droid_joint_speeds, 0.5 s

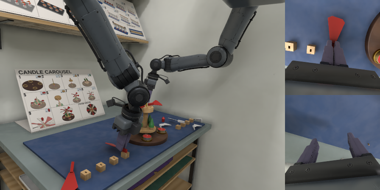R joints 12 3 4 73 -34 -75 -6, 518 -234 970, 14 10 -98, -57 82 0, 74. L joints 51 38 -124 98 -16 -48 -51, 293 203 896, 28 1 -96, 1 -100 0, 7. Torso joints 718. Base. Camera -136 644 1203, 61 -77 -19, -77 -63 7

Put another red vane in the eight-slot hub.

[0.00, 0.00, 0.00, 0.00, 0.00, 0.00, 0.00, 0.21, 0.12, 0.19, 0.12, 0.37, -0.29, -0.14, 0.12, 1.00, 0.000, 0.000, 0.000, 0.000]
